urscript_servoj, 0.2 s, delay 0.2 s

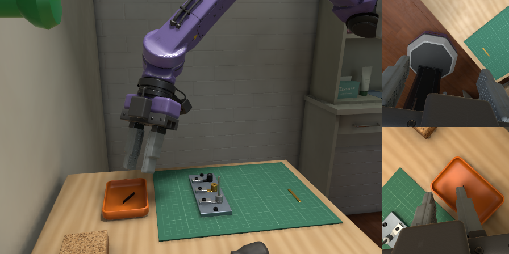R joints 126 20 -14 78 46 -34 -61, 633 -431 80, 44 13 -89, 26 -96 -1, 30. L joints 126 2 72 70 94 109 -153, 486 -60 314, 0 0 -100, 0 -100 0, 94. Torso joints 731. Camera 955 5 323, -69 -66 -31, -69 72 -1
servoj([2.1977, 0.3454, -0.2441, 1.3600, 0.8032, -0.5997, -1.0572]) # right
rq_move(174) # right
servoj([2.2017, 0.0272, 1.2645, 1.2181, 1.6465, 1.8986, -2.6638]) # left
rq_move(0) # left
set_torso([0.731])

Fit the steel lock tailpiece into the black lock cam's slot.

servoj([2.3843, -0.0090, -0.2898, 1.7663, 0.8489, -0.4974, -0.7040]) # right
servoj([2.2017, 0.0277, 1.2651, 1.2189, 1.6463, 1.8972, -2.6628]) # left
